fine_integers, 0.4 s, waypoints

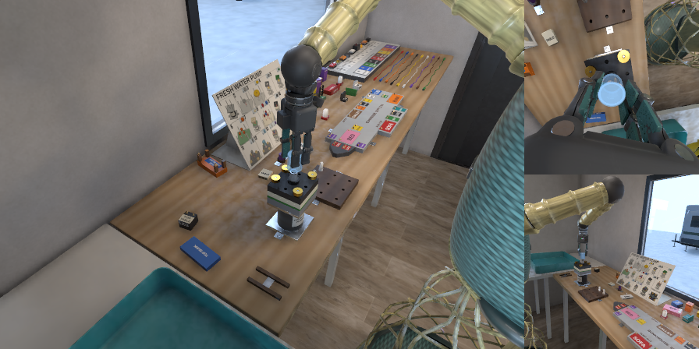R 569 92 258, 0 -1 -100, -91 42 0, 37. Base. Camera 193 676 744, 50 -60 -63, -77 -64 0
56910,9150,25797,16876,-26416,64,3712,0,0,0

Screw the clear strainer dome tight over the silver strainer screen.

56847,9252,25326,16983,-26370,33,2756,-1,-1,1
